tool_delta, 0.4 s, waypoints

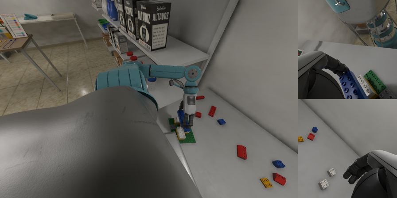R 449 347 -289, 0 100 0, 88 0 48, 51, tips 15 14 124, 21 80 125, 4 79 125. L 179 454 274, -1 100 1, -3 -1 100, 90, tips 15 5 125, 23 -100 126, 6 -99 126. Base. Head 78 49. Camera 584, 0 75 66, 100 0 0

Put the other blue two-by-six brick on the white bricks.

R501500500500500500501t500499500i500500500m500500500 L502504509500500499485t500462500i499520503m499521499 B500500500
